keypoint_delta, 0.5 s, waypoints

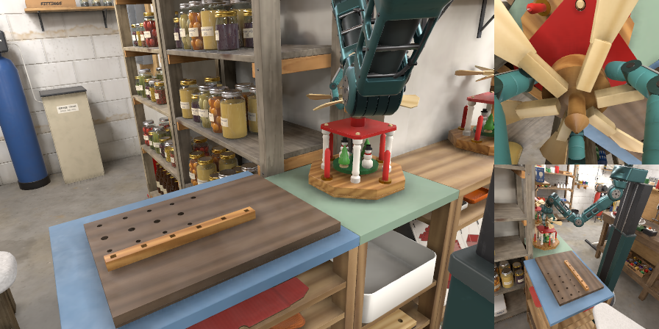R 271 200 888, 0 100 1, -68 0 -73, 69, tips 0 -43 152, 37 21 152, -37 21 152. Base. Camera 1213, -2 36 93, 100 6 0

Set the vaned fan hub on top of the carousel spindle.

R500500500516500517485500484t500489500i510506500m490506500 B500500500
